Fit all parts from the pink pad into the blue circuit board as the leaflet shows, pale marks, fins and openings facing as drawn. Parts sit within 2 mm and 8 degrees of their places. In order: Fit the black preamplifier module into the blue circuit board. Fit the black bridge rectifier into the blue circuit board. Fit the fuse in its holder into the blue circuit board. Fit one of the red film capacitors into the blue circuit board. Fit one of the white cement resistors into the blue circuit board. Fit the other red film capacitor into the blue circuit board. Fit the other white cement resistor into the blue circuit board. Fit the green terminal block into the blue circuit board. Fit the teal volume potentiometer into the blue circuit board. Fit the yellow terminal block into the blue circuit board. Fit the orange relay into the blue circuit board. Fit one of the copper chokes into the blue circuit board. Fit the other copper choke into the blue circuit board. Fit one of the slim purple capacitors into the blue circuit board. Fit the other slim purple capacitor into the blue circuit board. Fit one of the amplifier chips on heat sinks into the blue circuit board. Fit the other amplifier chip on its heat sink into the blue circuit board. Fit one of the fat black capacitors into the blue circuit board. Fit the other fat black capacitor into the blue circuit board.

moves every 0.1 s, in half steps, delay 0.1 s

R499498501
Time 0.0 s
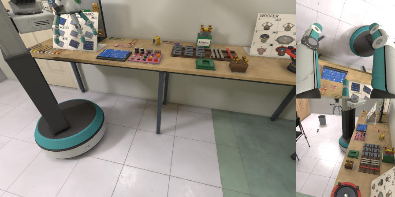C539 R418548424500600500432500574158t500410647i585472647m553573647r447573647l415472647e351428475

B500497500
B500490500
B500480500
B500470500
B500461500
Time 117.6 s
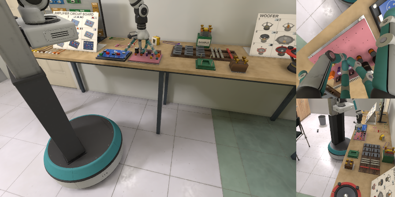C539 R501598502499600500523500597006t500490646i609464632m507508646r493509646l392465634e441457471

R609498487r500502501
R582500489m500501500l495499495
R551506493l494498494
R523510497l495499495
R507508498
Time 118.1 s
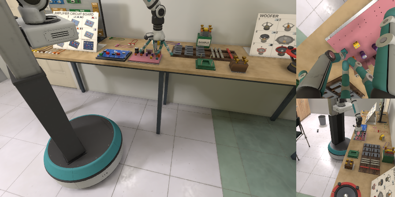C539 R517600500499600500523500597009t500488647i610465632m508510647r492510647l391465633e450467469

Rl498499498
Rl498499498
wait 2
R499508499l496499496
R499518499
R499520499l497499498
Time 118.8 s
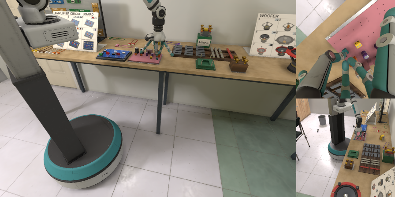C539 R517601500500600500523500597009t500487647i610465632m508510647r492510647l392465633e451469469

R499514499t500502500i503499497m499499500r501499500l496499496
R499508499t500506500m497496500r503496500
R499504499l497499497
Rt500506500m496495500r504495500
Rt500502498m498498498
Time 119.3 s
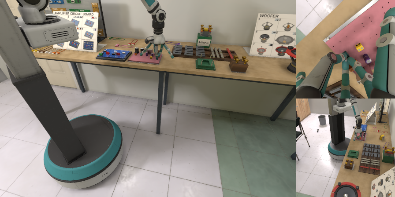C539 R517605500500600500523500597004t500491648i610465632m506508648r494508647l388464630e451470470

Rt500506496i501499499m497496497r503496497l503501502
Ri499500501m496496496l506502505
Ri497501502m497496497l506502505
Ri496501503l505501504
R499494499i496501503l505501504
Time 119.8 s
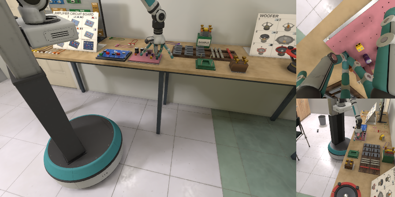C539 R517605500500600500523500597003t500492647i608465634m506508647r494507647l393465633e451470470

R499488499i494502504l505502504
R499480499i494502504l505502504
R499476499i495502504l505502504
R493466502t500505497i496502503l505502503
R482454502
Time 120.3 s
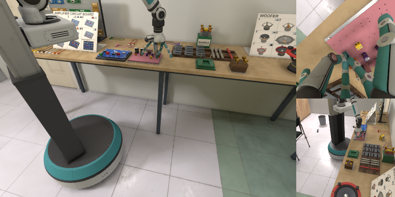C539 R517600500500600500523500597003t500492647i600467639m506508647r494507647l400468639e449467469

R458456501
R429472505
R404488508
R383496510
R373498509
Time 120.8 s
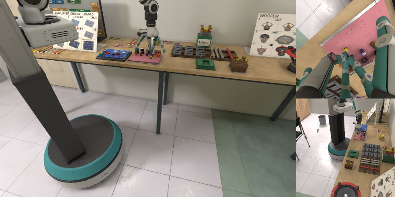C539 R500593502500600500523500597003t500492647i598468640m506508647r494507647l402469640e438453470

R370498509
R372498511
R372498511
R372498511
R372498511
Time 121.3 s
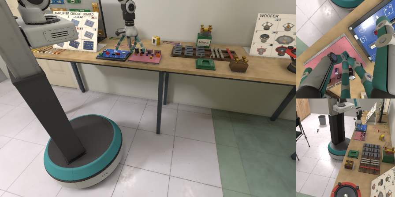C539 R465593505501600500523500597003t500492647i598468640m506508647r494507647l402469640e423442473

R379498509
R391500507
R414508504
R442522503
R469528501
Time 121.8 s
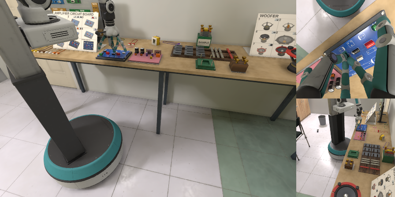C539 R436595508501600500523500597003t500492647i598468640m506508647r494507647l402469640e412438478

R487526499
R499516499
R500506497
R500500497500498500500
hold
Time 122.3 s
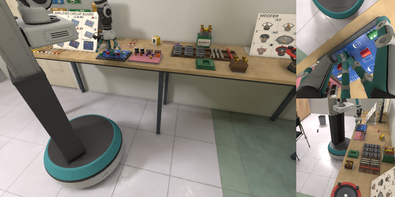C539 R434600508500600500523500597003t500492647i598468640m506508647r494507647l402469640e413441481

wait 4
R501498496
hold
hold
hold
R500502497
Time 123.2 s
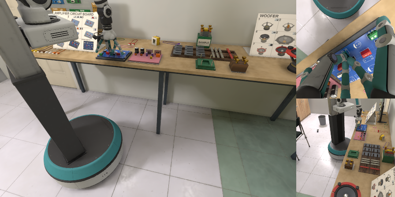C539 R434600508500600500522500598003t500492647i598468640m506508647r494507647l402469640e413441481

R500504497
R500506497
R500506497
R499504499
R499502499
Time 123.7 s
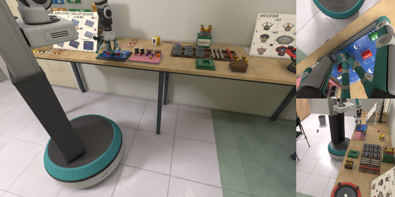C539 R434601508500600500522500598003t500492647i598468640m506508647r494507647l402469640e414442482

hold
R500500497i499500500r504496497
hold
hold
R500500497t500507496i501499499m496494496r505494495l499499500
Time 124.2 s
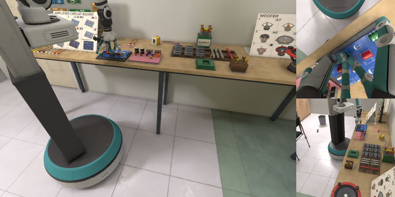C539 R434602508500600500522500598002t500492647i597469641m506508647r494507647l402469640e414442482

R500502497t500509495m495493495r506493495
Rt500503498i501500500m498498498r502498498l500499500
Rt500499500i499501501m500501500r499501500l501501500
Ri499501501
Rt500499500m501501500r499501500
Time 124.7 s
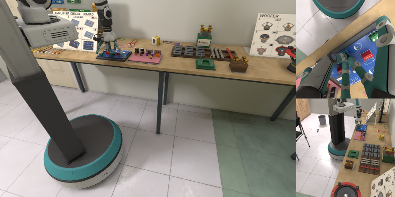C539 R434602508500600500522500598006t500490647i598469641m507509647r493509647l402469640e415443482

Rt500499500m501501500r499501500
Rt500497500m502503500r498503500
Rr499502500
Ri505498497m500501500l495498497
Ri510497493l492497495
Ri512496491l491497494
R500492497i510497492l491497493
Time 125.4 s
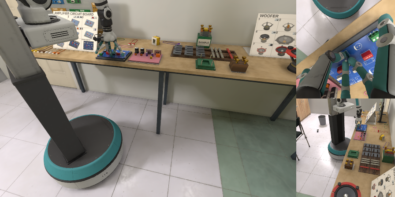C539 R434602508500600500522500598010t500487647i605466636m508511647r492510647l396466636e415443482

R500486497i507498494l492497494
R501480499
R506478497i502499498r501500500
R521480495
R541484495t500499500m500501500r500501500l499500499
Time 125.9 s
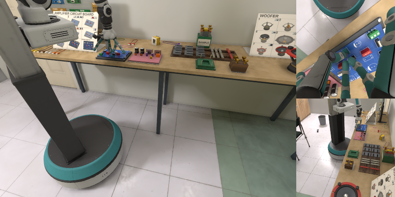C539 R437597507500600500522500598010t500487647i612464630m508510647r493511647l388464630e413440479

R572492494t500496500m502503500r498503500
R596496492
R614498490
R626498489r499501500
R628500489
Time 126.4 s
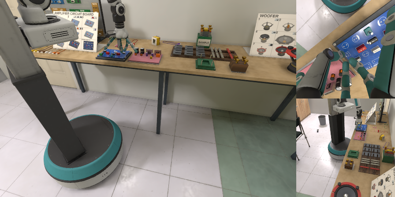C539 R466597506499600500522500598017t500484647i612464630m510513647r491513647l387464629e425444475

R627500488
R627498488
R624498488
R614498490
R599500492
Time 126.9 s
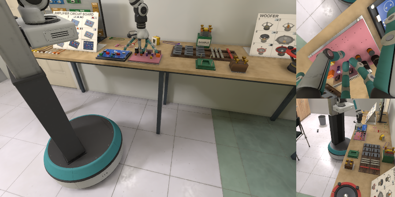C539 R496597503499600500522500598017t500484647i612464630m510513647r491513647l387464629e440455471

R569508494500502497500
R542518496
R518522498
R504520498500500500500
R500510500
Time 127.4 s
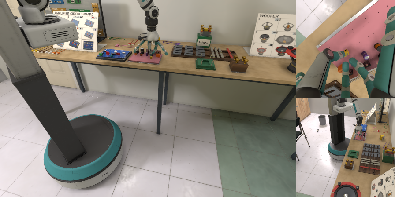C539 R507601503500600500523500597017t500484647i612464630m510513647r491513647l387464629e446463471

R499504499
hold
hold
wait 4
R497498500
hold
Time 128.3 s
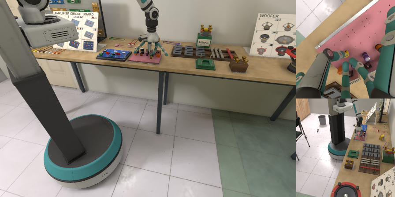C539 R507602503500600500523500597017t500484647i612464630m510513647r491513647l387464629e446463471

hold
hold
R499506499
R499516499
R499518499500502500500
R499514499t500503500m498498500r501498500
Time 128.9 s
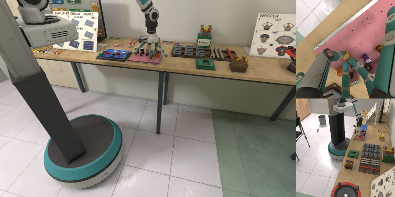C539 R506605503500600500524500597017t500484647i612464630m510513647r491513647l387464629e447465472

R499510499t500506500m496495500r503496500
Rr503496500
Rt500501499r503495499
Rt500504497i500500501m498496497r502497498l501500501
Rt500506496i495501504m497496496r502496497l506502505
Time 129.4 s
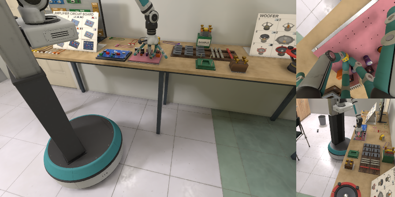C539 R506606503500600500524500597011t500486647i613464629m508511648r492511647l387464629e448466472

Ri494502505r502498498
Ri494502505m498497498l506502505
R499492499i498501502r502497498l506502505
R499484499m498496498l506502505
R499478499r501496498l506502504
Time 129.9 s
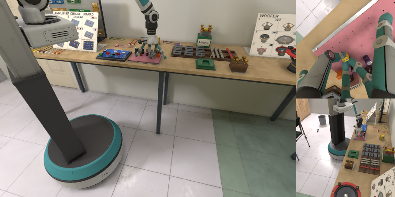C539 R506604503500600500524500597011t500487647i604466637m508511647r492511647l397467637e447465472

R499474499i501500499l505502504
R496462499500498500500
R492454500500492500500l503501502
R472464504500476500500i498500501m499495498l501500501
R451478506500456500500i497501502
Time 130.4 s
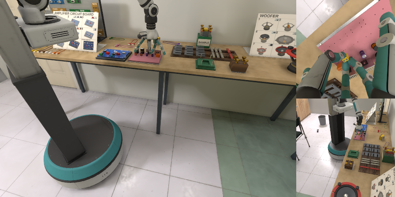C539 R504596503500600500516500599011t500487647i604467637m508511647r492511647l401468640e443458471

R424490511500432500500
R404496511500414500500i496501502l498499498
R390498514500404500500i497501502l497499498
R387498514501398501500
R387498514501398501500i498501501l500500499
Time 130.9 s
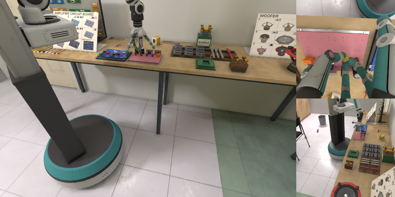C539 R478595507500600500441500580011t500487647i599468640m508511647r492511647l397467638e431448473

R393500512500404500500l499499499
R411500510500418500500
R432504508500436503500l502501501
R458516504500460503500l502501501
R477528501500482500500
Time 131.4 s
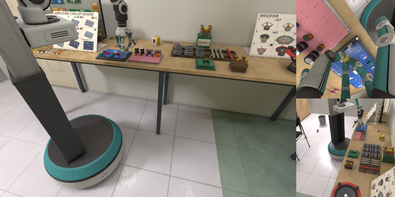C539 R457597510500600500403500526011t500487647i597469641m508511647r492511647l399467639e423444477

R493526499500494500500l503501502
R499518499
R500510497
R500504497
hold
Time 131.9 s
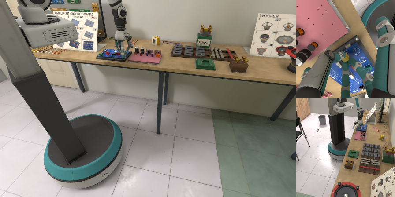C539 R456602510500600500403500523011t500487647i597469641m508511647r492511647l402468641e424447479

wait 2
R501500499
R499502499
R499504499
R500506497
R500504497
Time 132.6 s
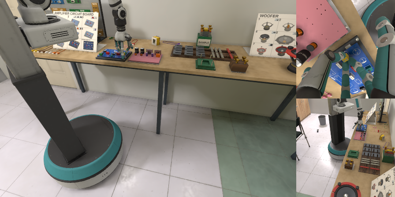C539 R456603510500600500403500523011t500487647i597469641m508511647r492511647l402468641e425448480

R500502497
hold
R500500497
hold
hold
hold
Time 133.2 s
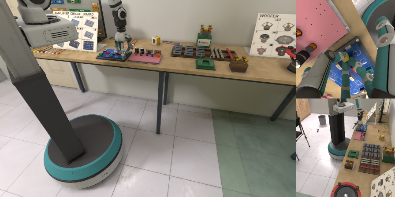C539 R456603510500600500403500523011t500487647i597469641m508511647r492511647l402468641e425448480

hold
R499500499t500503499m499498499r501498499
R499502499t500501500m500499500r500499500
Rt500499500m500501500r500501500
R501500499m501501500r499501500
Rt500499500r499501500
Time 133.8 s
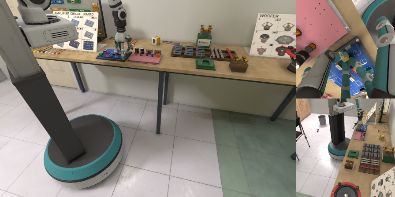C539 R456604510500600500403500523013t500485647i597469641m508512648r492512647l402468641e426449481

Rt500499500m501501500r499501500
Rt500497500m502502500r498502500
hold
Rt500499500i506498496r499501500l494498496
Ri510497494l490497493
